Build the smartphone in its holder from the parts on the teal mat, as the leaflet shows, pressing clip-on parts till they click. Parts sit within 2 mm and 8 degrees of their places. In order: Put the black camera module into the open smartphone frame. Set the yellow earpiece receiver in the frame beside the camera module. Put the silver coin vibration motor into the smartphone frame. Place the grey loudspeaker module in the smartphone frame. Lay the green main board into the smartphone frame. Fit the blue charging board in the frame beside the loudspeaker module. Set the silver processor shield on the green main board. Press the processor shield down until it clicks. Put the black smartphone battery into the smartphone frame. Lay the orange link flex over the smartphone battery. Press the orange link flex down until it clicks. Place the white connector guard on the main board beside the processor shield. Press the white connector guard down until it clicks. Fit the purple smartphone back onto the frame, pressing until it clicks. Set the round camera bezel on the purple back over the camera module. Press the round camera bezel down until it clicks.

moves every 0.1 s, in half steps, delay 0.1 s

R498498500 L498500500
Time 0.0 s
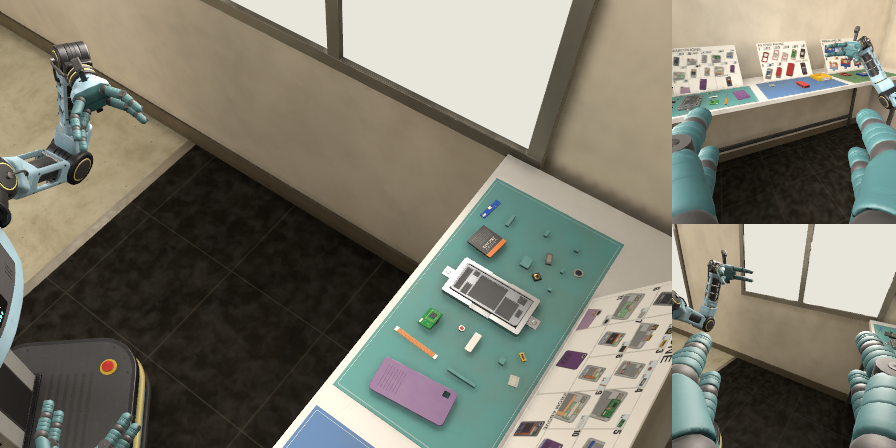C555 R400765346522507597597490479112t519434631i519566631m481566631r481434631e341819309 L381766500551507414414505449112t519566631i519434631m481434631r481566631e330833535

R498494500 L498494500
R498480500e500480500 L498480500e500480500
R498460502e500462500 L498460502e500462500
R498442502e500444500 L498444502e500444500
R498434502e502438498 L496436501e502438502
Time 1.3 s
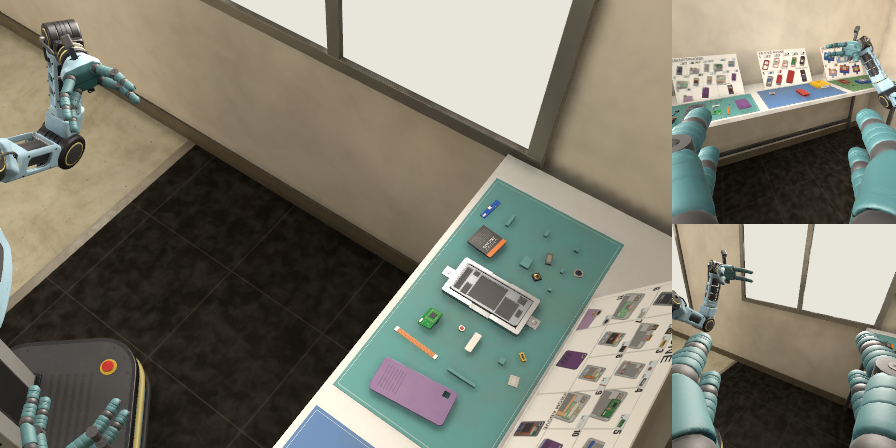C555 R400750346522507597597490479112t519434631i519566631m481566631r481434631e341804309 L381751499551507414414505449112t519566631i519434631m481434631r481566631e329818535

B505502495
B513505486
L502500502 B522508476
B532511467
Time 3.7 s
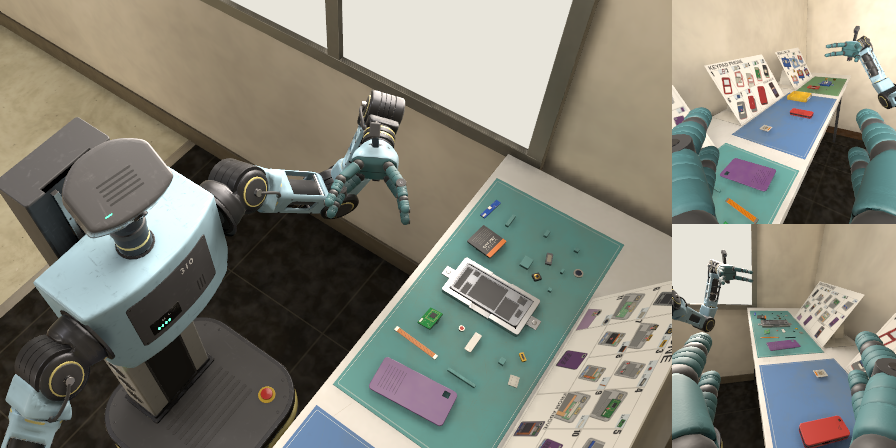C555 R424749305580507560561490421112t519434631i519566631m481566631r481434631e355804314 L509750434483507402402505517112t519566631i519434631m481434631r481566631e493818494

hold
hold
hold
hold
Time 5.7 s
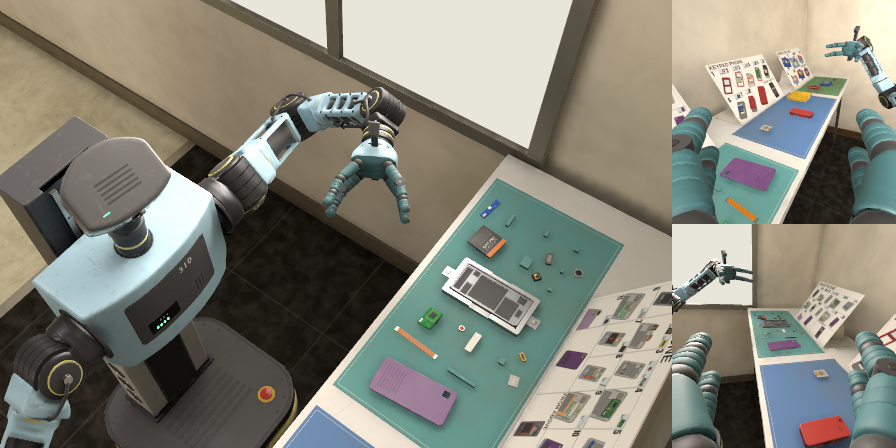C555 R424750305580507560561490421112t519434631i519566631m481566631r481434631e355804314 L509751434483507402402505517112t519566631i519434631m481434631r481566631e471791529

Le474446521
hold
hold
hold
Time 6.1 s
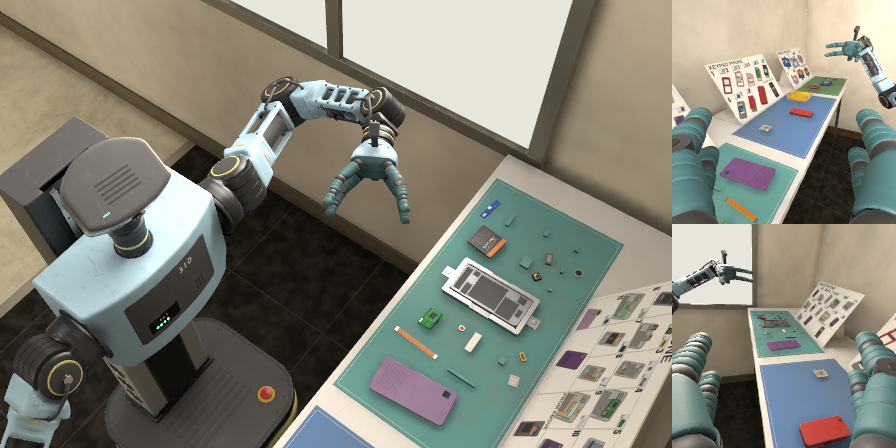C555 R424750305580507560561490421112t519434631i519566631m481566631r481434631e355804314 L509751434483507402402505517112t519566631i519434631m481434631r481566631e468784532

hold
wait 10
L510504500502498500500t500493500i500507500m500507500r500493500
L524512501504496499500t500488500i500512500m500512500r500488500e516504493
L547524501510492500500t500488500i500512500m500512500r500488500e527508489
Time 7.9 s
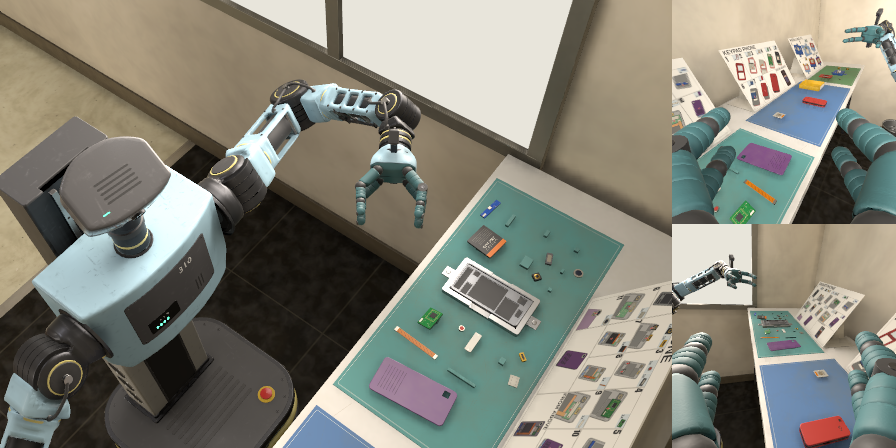C555 R424750305580507560561490421112t519434631i519566631m481566631r481434631e355804314 L524758434490516402401504511077t519546631i519452631m481452631r481548631e476785529

L626568499526478501500t500484483i500513486m500513486r500487486e557492470
L626570499526478501500t500485484i500516483m500516483r500484483e555482470
L628570500526476501500t500488488i500513486m500513486r500486486e550464473
L626572499526476501500t500491493i500510489m500510489r500490489e548454470
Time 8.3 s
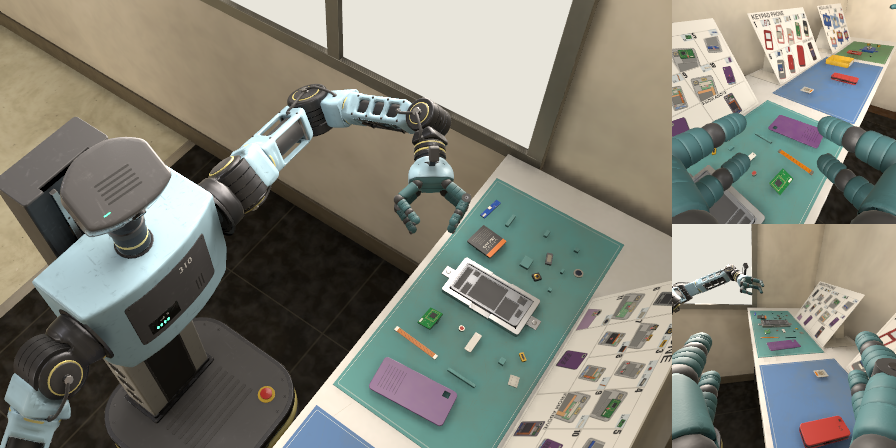C555 R424750305580507560560490421112t519434631i519566631m481566631r481434631e355804314 L544770433500529404400502500043t519528613i519469616m481469616r481531616e485783524

L626574499526476501500t500492496i500509493m500509493r500492493
L627576498526478503500t500490498i500508496m500508496r500492496
L626576499526478503500t500494499i500510498m500510498r500490498
L624576499526478503500t500495500i500506499m500506499r500494499
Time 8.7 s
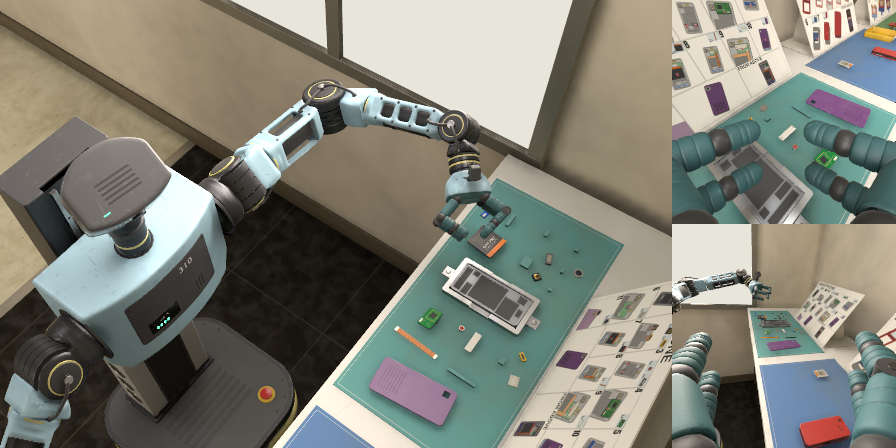C555 R424750305580507560560490421112t519434631i519566631m481566631r481434631e355804314 L565782433510542410401501490023t519518609i519479609m481479609r481521609e493774518

L624578499526478503500i500505500m500505500r500495500
L622582499526478505500i500501499m500501499r500499499e559440412
L620584500524478504500t500497499i500504498m500504498r500496498
L607580502522478504500t500499499i500501499m500501499r500499499
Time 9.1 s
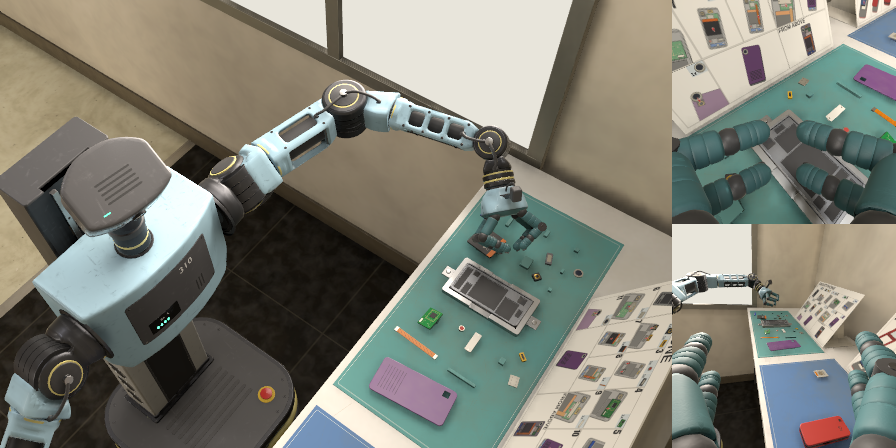C555 R424750305580507560560490421112t519434631i519566631m481566631r481434631e355804314 L585795433517554418402499480016t519515609i519483608m481483608r481517608e503765505

L591574501518482503500t500498498i500504498m500504498r500496498
L569566499514486503500t500501500i500500501m500500501r500500501
L549556499510490502500t500501501
L531538500506492499500
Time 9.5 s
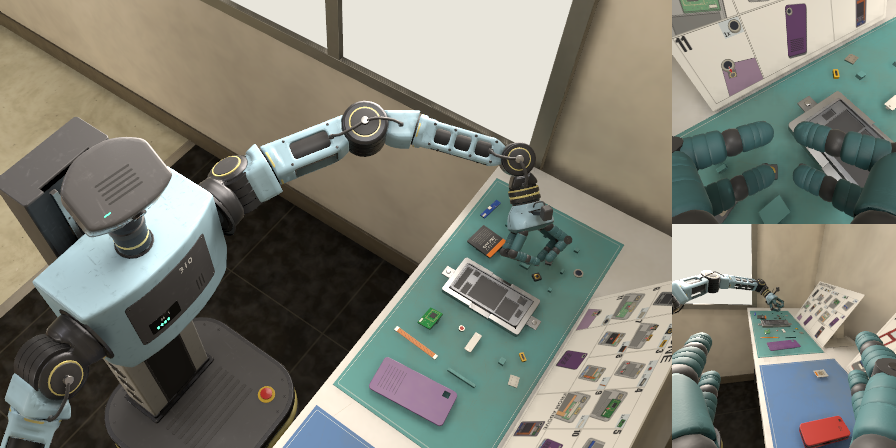C555 R424750305580507560560490421112t519434631i519566631m481566631r481434631e355804314 L598807434521562424404498472014t519515608i519485608m481485608r481515608e511764489

L516522501i500500501m500500501r500500501e509490461
hold
hold
L500500500
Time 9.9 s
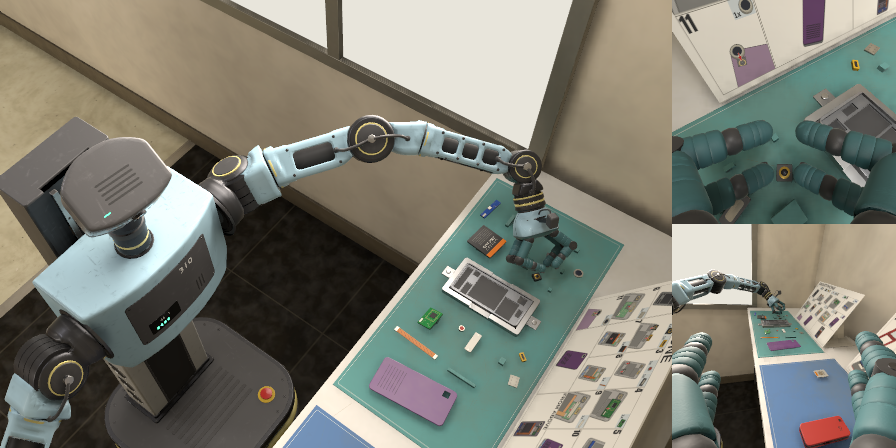C555 R424750305580507560561490421112t519434631i519566631m481566631r481434631e355804314 L600810434523562425405500470014t519515609i519485609m481485609r481515609e512763485

hold
hold
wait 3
L494498501
hold
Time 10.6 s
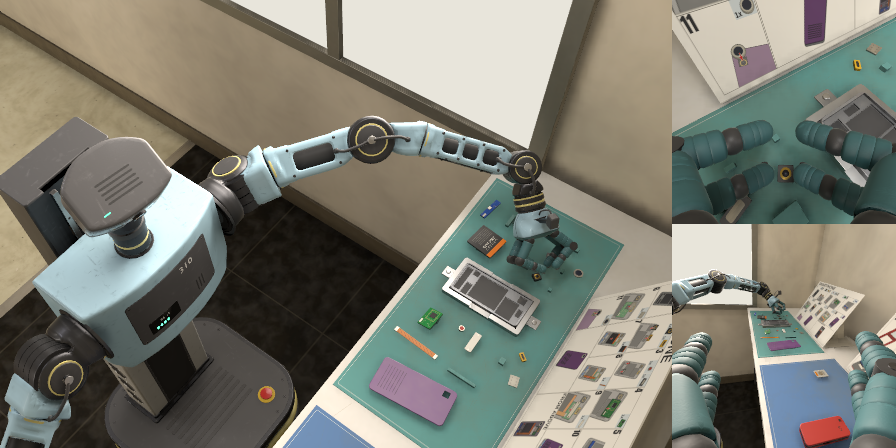C555 R424750305580507560561490421112t519434631i519566631m481566631r481434631e355804314 L600810434523562426405500470014t519515609i519485609m481485609r481515609e512763485

hold
hold
hold
L496510501
L494520501
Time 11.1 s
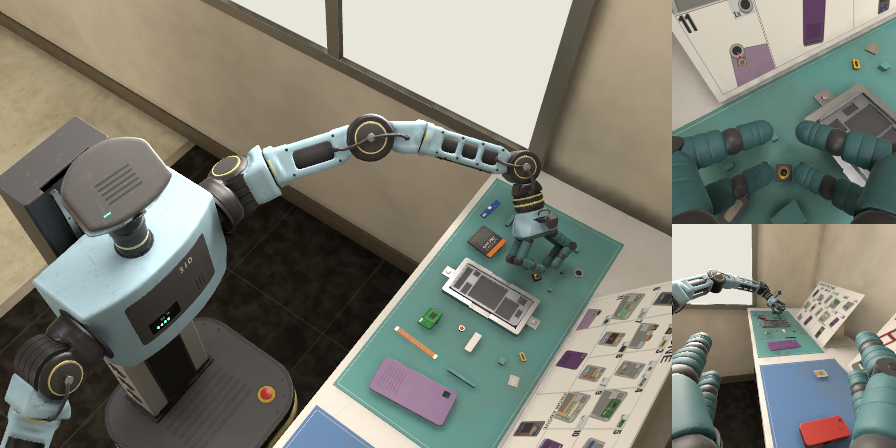C555 R424750305580507560561490421112t519434631i519566631m481566631r481434631e355804314 L600810434523562426405500470014t519515609i519485609m481485609r481515609e512763485

L494520501
L496512501
hold
hold
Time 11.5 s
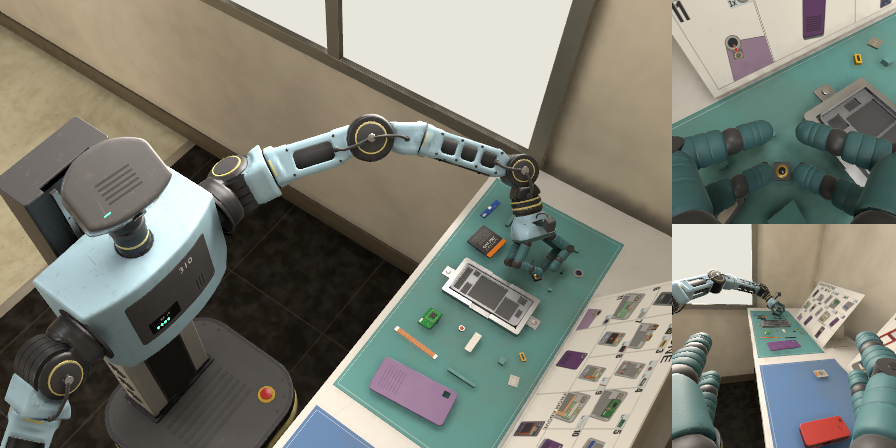C555 R424750305580507560561490421112t519434631i519566631m481566631r481434631e355804314 L599813434523562425405500470014t519515609i519485609m481485609r481515609e512763486

hold
L495484503
L491468506
L477448516
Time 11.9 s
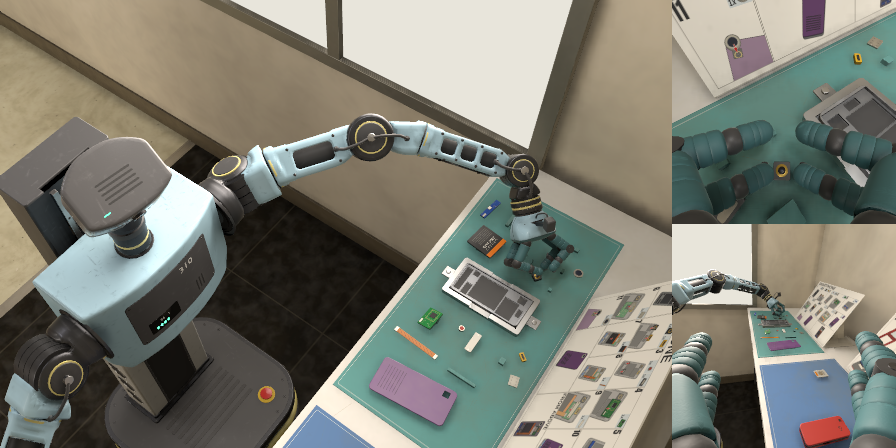C555 R424750305580507560561490421112t519434631i519566631m481566631r481434631e355804314 L599811434523562425405500470014t519515609i519485609m481485609r481515609e511762487

L460440527502500498500
L437438545
L418444558
L414460557
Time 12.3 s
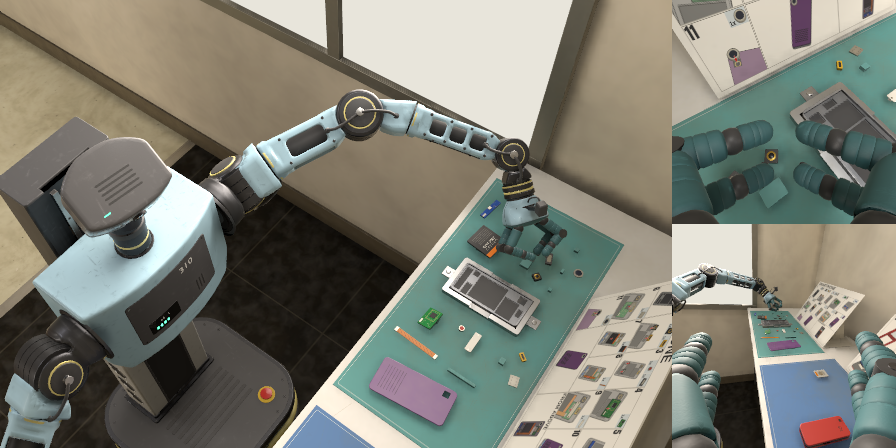C555 R424750305580507560561490421112t519434631i519566631m481566631r481434631e355804314 L591802440525563426405501469014t519515609i519485609m481485609r481515609e504755500

L421474550e441520595
L433486542e451540578
L440490539e454556569
L441492534500504502500e457548557
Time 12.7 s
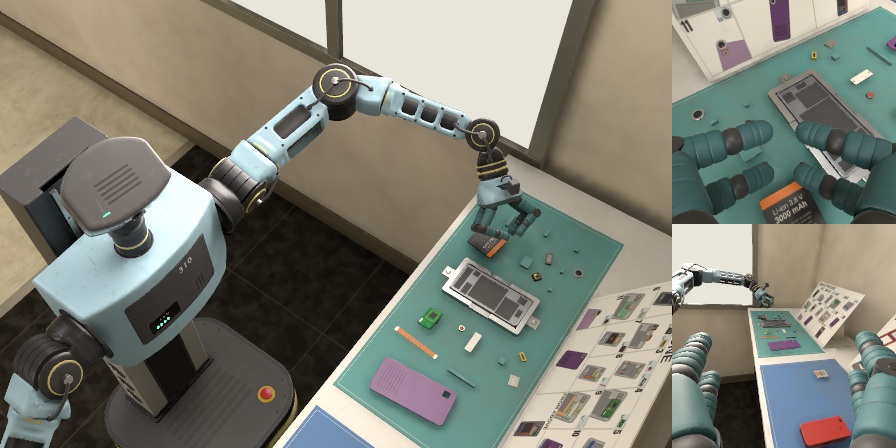C555 R424750305579507560561490421112t519434631i519566631m481566631r481434631e355804314 L580798448525563426405501469014t519515609i519485609m481485609r481515609e494760515

L441492530e457514543
L443494530
L445496534
L450498537
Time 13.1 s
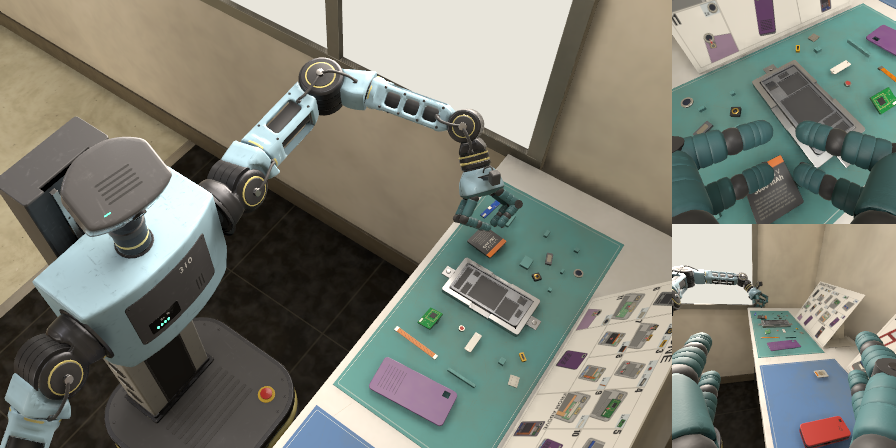C555 R424750305580507560561490421112t519434631i519566631m481566631r481434631e355804314 L571797452524563426404501471014t519515609i519485609m481485609r481515609e487759521

L457498535
hold
L485500513
L495500505
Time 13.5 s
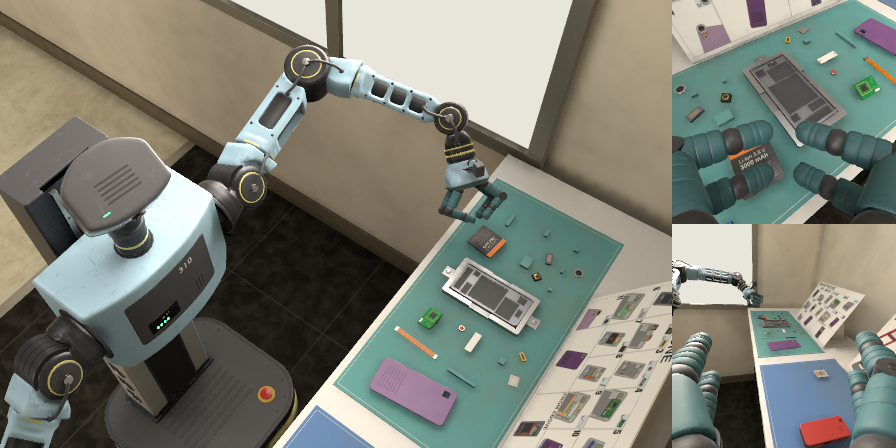C555 R424750305580507560561490421112t519434631i519566631m481566631r481434631e355804314 L566797456523563426404501471014t519515609i519485609m481485609r481515609e482755523

hold
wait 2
L504498503
L517498507498498498500e508520501
L538498513495498493500e520542500
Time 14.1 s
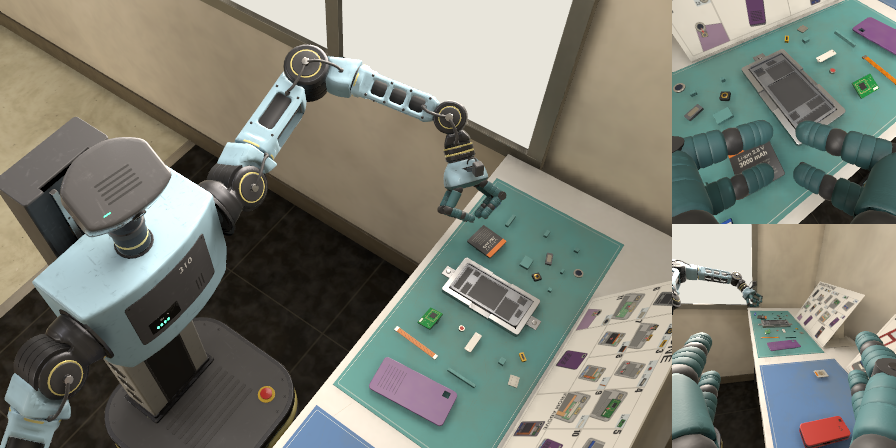C555 R424750305580507560561490421112t519434631i519566631m481566631r481434631e355804314 L566797456523563426404500471014t519515609i519485609m481485609r481515609e482756523

L562502516492496490500e536572495
L583510514490494488500e554596484
L599520502492494490500
L606530479493494495500
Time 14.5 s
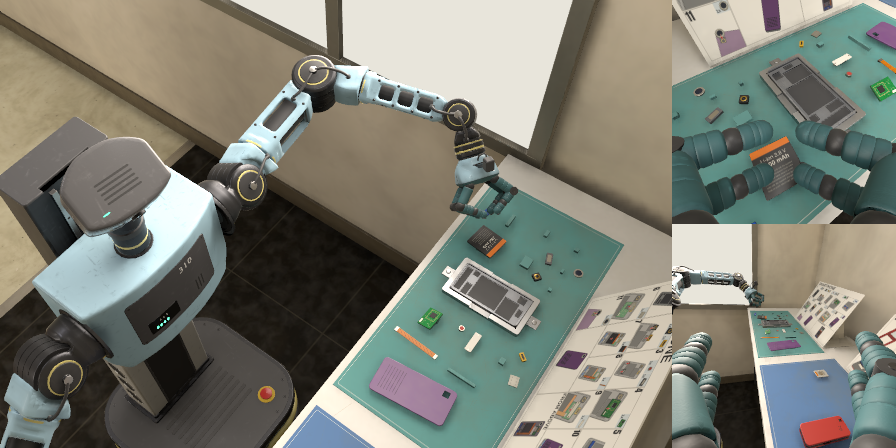C555 R424750305580507560561490421112t519434631i519566631m481566631r481434631e355804314 L576798459527558424405504469014t519515609i519485609m481485609r481515609e489769521

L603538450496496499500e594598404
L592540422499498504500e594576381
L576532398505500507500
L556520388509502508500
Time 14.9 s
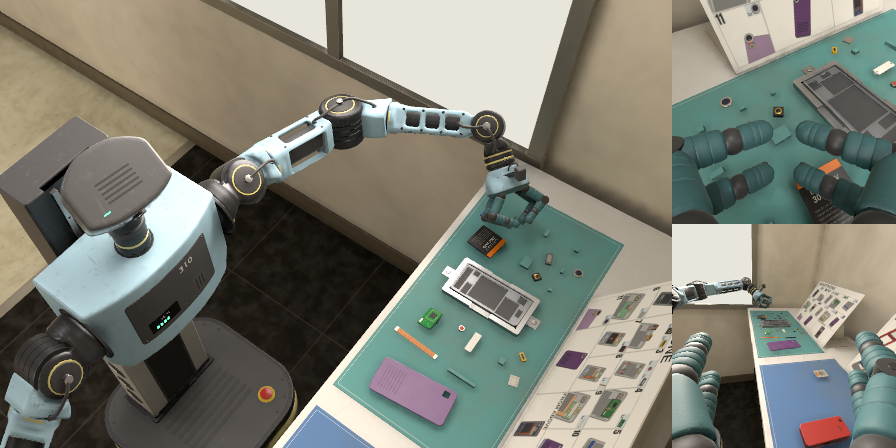C555 R425750305580507560561490421112t519434631i519566631m481566631r481434631e355804314 L593804452528556422405502468014t519515609i519485609m481485609r481515609e504783504

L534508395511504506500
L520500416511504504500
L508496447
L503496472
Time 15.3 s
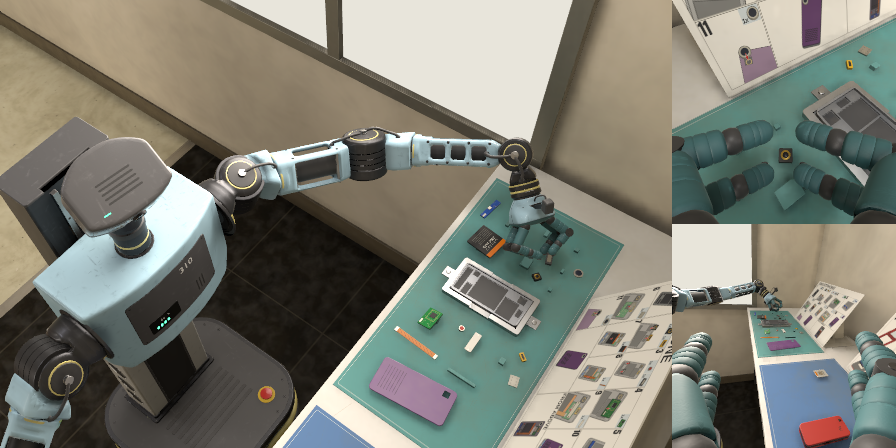C555 R424750305580507560560490421112t519434631i519566631m481566631r481434631e355804314 L599806436523561425404500471014t519515609i519485609m481485609r481515609e511782489

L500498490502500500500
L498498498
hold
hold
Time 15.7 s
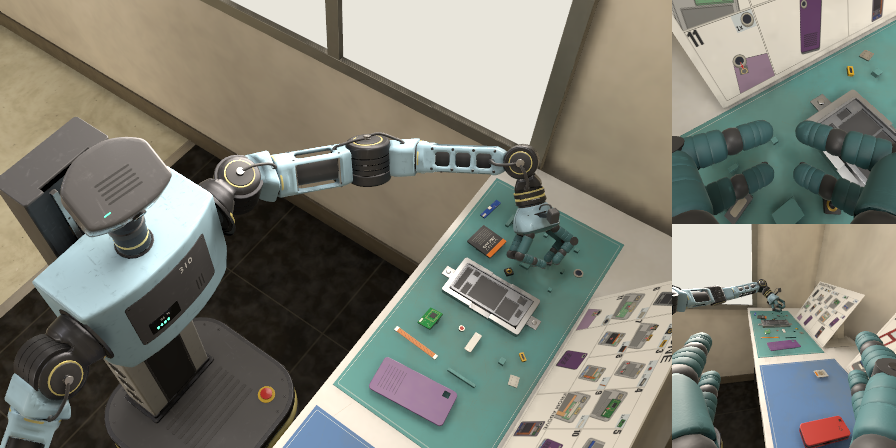C555 R424750305580507560561490421112t519434631i519566631m481566631r481434631e355804314 L599806434523563425404500471014t519515609i519485609m481485609r481515609e512782487

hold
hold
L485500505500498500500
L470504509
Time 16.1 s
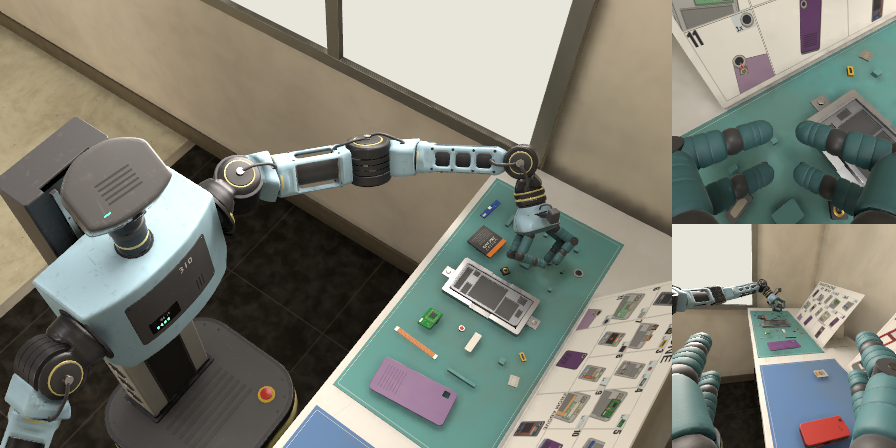C555 R424750305580507560561490421112t519434631i519566631m481566631r481434631e355804314 L599806434523563426404500471014t519515609i519485609m481485609r481515609e512782488

L448512517502496500500
L431518522502496500500
L427524521502496502500
L432522516502496502500
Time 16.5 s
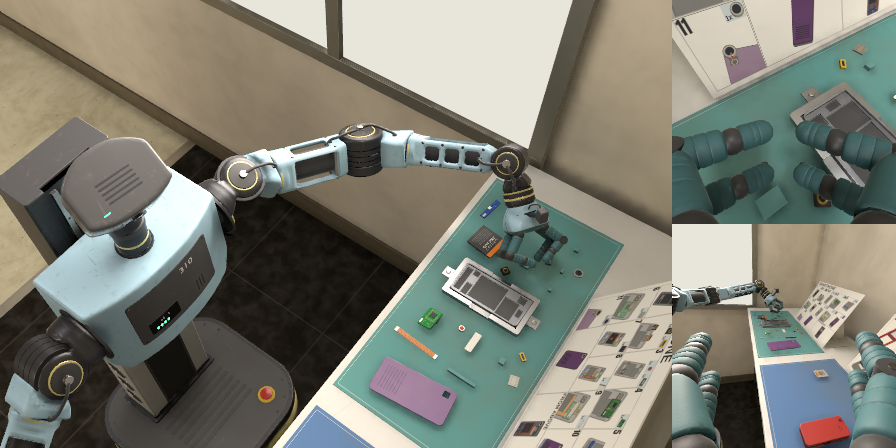C555 R424750305580507560561490421112t519434631i519566631m481566631r481434631e355804314 L592808436525564427405501468014t519515609i519485609m481485609r481515609e505784503

L451518511
L468514506
hold
hold
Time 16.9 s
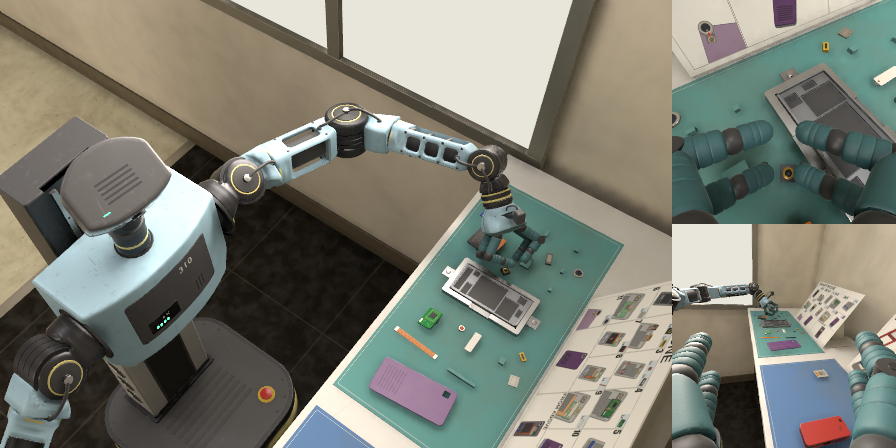C555 R424750305580507560561490421112t519434631i519566631m481566631r481434631e355804314 L584811438526564428406500466014t519515609i519485609m481485609r481515609e500782509

hold
hold
L498508502
L496520501
L496526499
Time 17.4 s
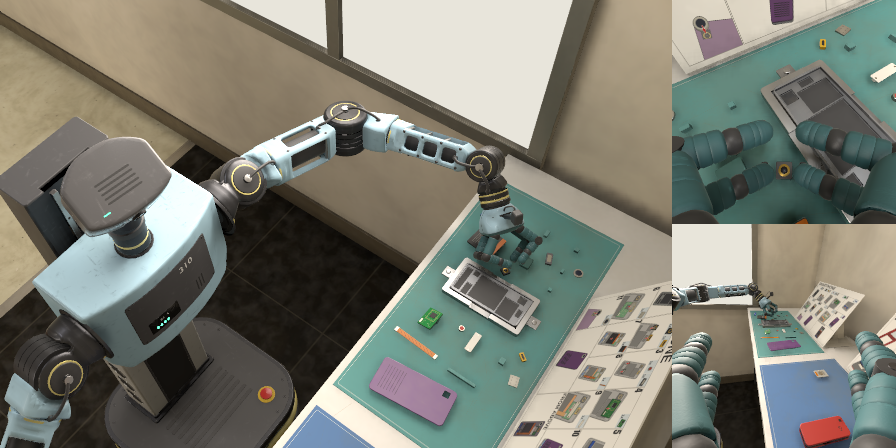C555 R424750305580507560561490421112t519434631i519566631m481566631r481434631e355804314 L584812438525564428406500467014t519515609i519485609m481485609r481515609e500782510

L498526500
L498520500
L498516502
L498510502
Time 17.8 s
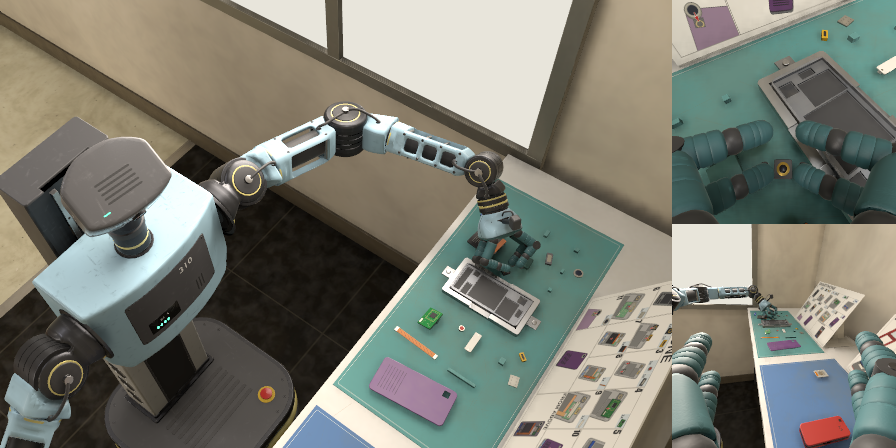C555 R424750305580507560561490421112t519434631i519566631m481566631r481434631e355804314 L584816438525564428406500467014t519515609i519485609m481485609r481515609e500783510

L498506502
hold
hold
hold
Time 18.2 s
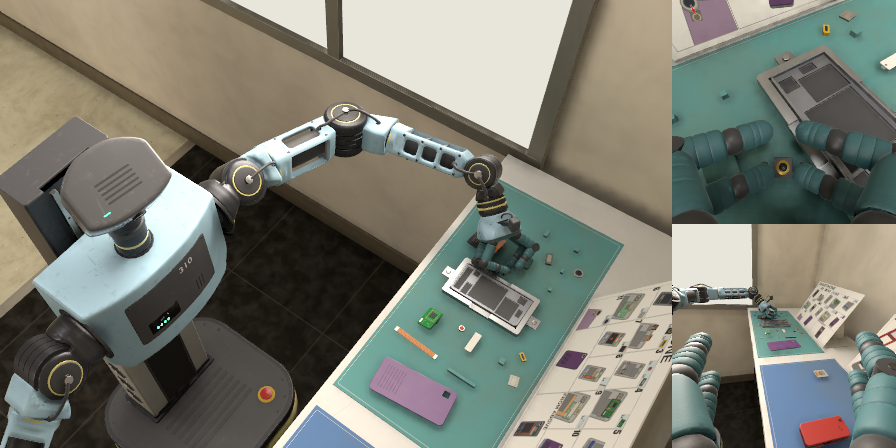C555 R424750305580507560561490421112t519434631i519566631m481566631r481434631e355804314 L584817438525564428406500467014t519515609i519485609m481485609r481515609e500783510

Lt500495500i500505500m500505500r500495500
hold
Lt500495500i500505500m500505500r500495500
Lt500495500i500505500m500505500r500495500
Lt500495500i500505500m500501500r500499500
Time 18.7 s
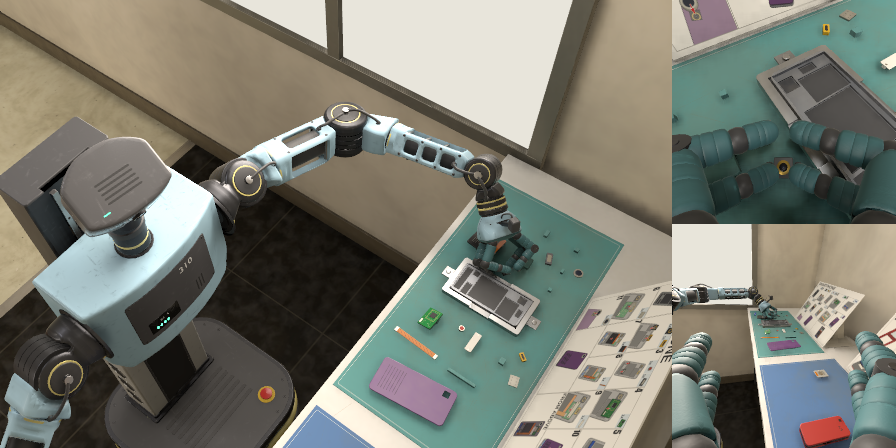C555 R424750305580507560561490421112t519434631i519566631m481566631r481434631e355804314 L584817438525564428406500467005t519510609i519490609m481489609r481511609e500783510

Lt500495500i500505500m500500499r500500499
Lt500500499i500500499m500502498r500498498
L500494500t500500499i500502498m500505497r500495497
L500484498500498500500i500501498m500504498r500496498
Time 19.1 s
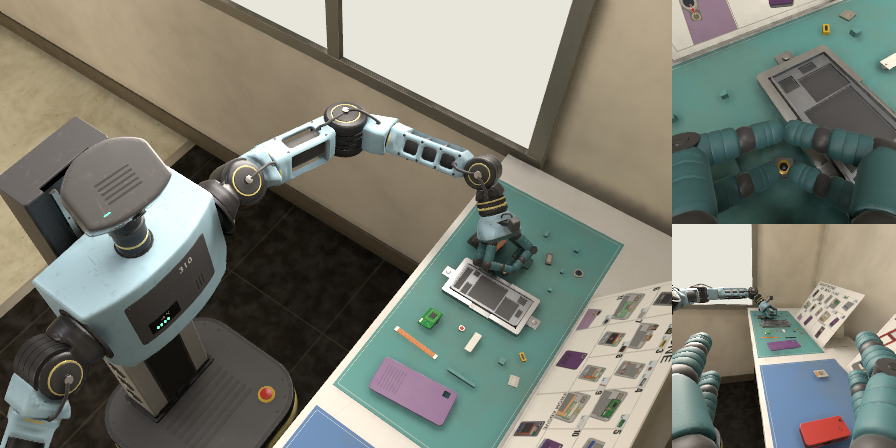C555 R424750305580507560561490421112t519434631i519566631m481566631r481434631e355804314 L584817438525564428406500467000t519507609i519493609m481489609r481511609e500783510

L502474490498492500500t500499499i500502498m500505497r500495497
L505466483500484500500t500498498i500504497m500507496r500493496
L509466473500474500500t500497498i500505497m500508495r500492495
L511468465500468500500t500499499i500502498m500506496r500494496
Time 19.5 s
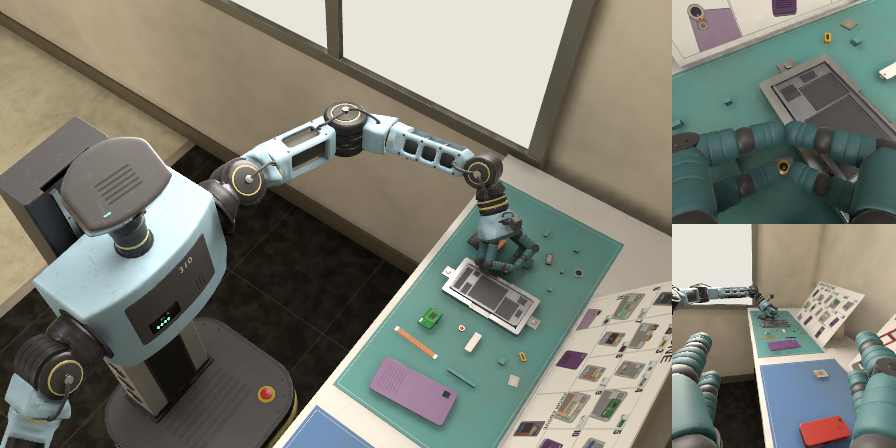C555 R424750305580507560561490421112t519434631i519566631m481566631r481434631e355804314 L585814436529564429407500462000t519507608i519494608m481489610r481511610e500782510

L512474459500462500500t500500501i500499500m500504498r500496498
L514478456500458500500i500499500
L515484452500454498500
L515488452498454498500i500501500
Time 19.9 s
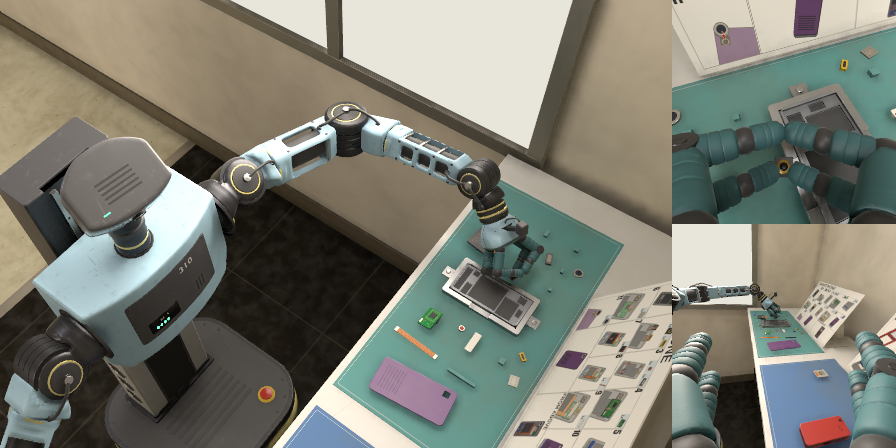C555 R424750305580507560561490421112t519434631i519566631m481566631r481434631e355804314 L587810430542565437417499444000t519507609i519493608m481489610r481511610e502782508

L512496456498458498500t500499498i500503498m500506496r500494496
L511500461498462498500t500497497i500505496m500508494r500492494
L508508469500470498500i500505497
L506512477500476498500t500501500i500500501m500504497r500496497
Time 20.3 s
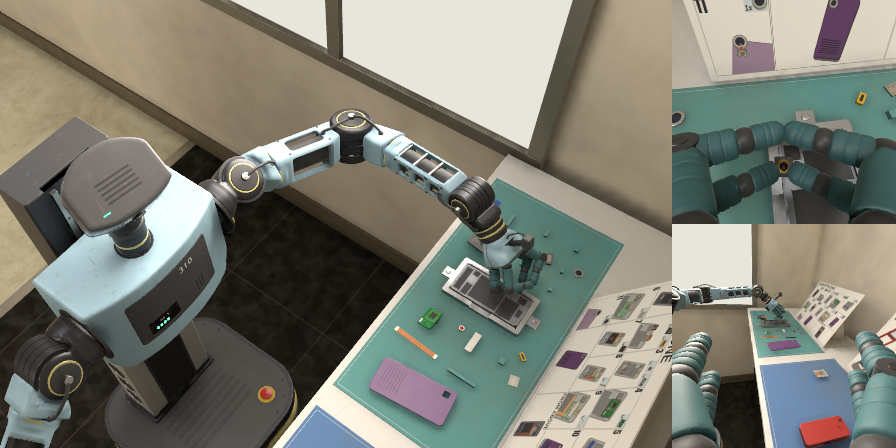C555 R424750305580507560561490421112t519434631i519566631m481566631r481434631e355804314 L590809423556564448432500427000t519506607i519494607m481489610r481511610e504784504

L505514485500484500500t500501501i500500501
L501512492
L500508498
Lt500499499i500501499m500505497r500495497
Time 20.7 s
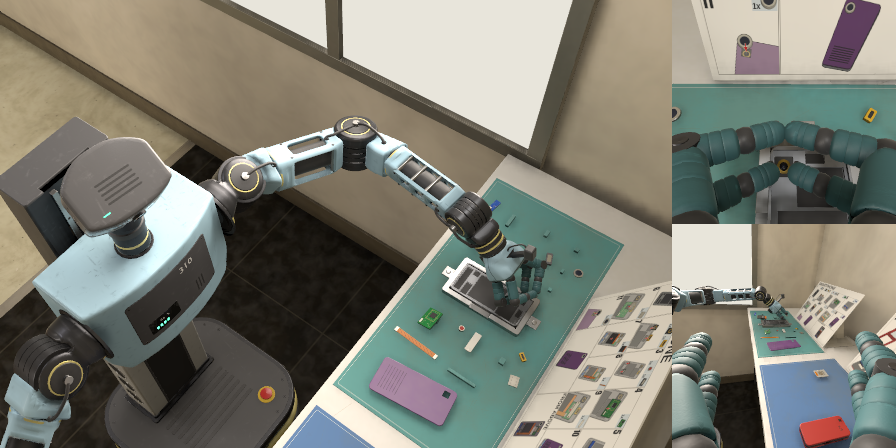C555 R424750305580507560561490421112t519434631i519566631m481566631r481434631e355804314 L591811420560564453439500421000t519508608i519493608m481489610r481511610e505785501

Lt500497498i500503497m500507495r500493495
Li500504497m500508495r500492495
Lt500498499i500502498m500506496r500494496
Lt500500501i500499500m500504497r500496497
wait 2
L500498502i500501500
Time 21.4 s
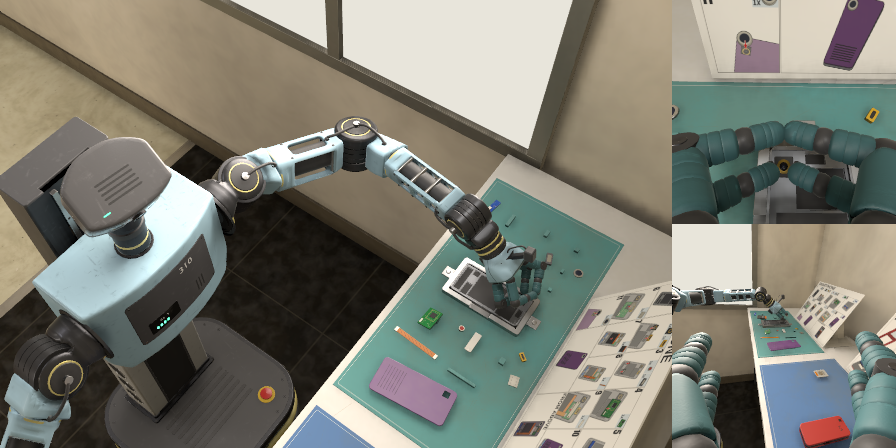C555 R424750305580507560561490421112t519434631i519566631m481566631r481434631e355804314 L591812420560564453439500421000t519507609i519493608m481489610r481511610e505785501

Lt500499498i500503498m500506496r500494496
Lt500497498i500505497m500508495r500492495
Lt500497498
Lt500501500i500500501m500504497r500496497
Lt500501500i500499500
hold
L498500502500500498500
L498506500t500498499i500503498m500506496r500494496
L498510500t500497498i500505497m500508494r500492494
